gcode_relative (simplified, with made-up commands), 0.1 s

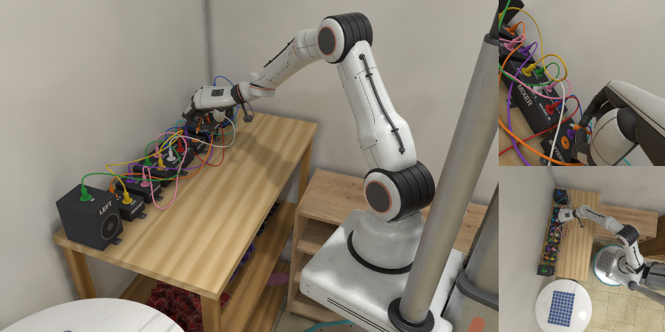R 796 -135 946, 47 -1 -88, 73 57 38, 0, tips 24 54 154, 26 79 156, 9 64 89, -14 61 79, -31 60 72. Base. Camera -112 773 1620, 50 -67 -55, -80 -60 1

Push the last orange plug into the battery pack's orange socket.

G91 G1 X3.3 Y-1.0 Z2.0 A-2.6 B-3.1 C5.5 S0.0
